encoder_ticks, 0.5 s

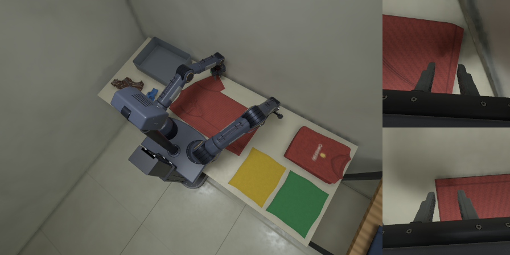R joints 12 54 -12 72 -13 48 80, 559 -368 56, 0 0 -100, -100 1 0, 37. L joints -11 79 -11 38 -10 67 71, 668 103 55, -1 0 -100, 85 -52 0, 37. Torso joints 550. Base. Camera -46 -352 1341, 18 28 -94, 59 -80 -13
2187,2662,1914,2871,1904,2600,2955,37,1927,2945,1927,2480,1933,2809,2857,37,550,0,0,2048

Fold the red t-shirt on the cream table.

2202,2718,1912,2850,1908,2560,2952,37,1943,3000,1925,2445,1933,2781,2853,37,550,0,0,2048
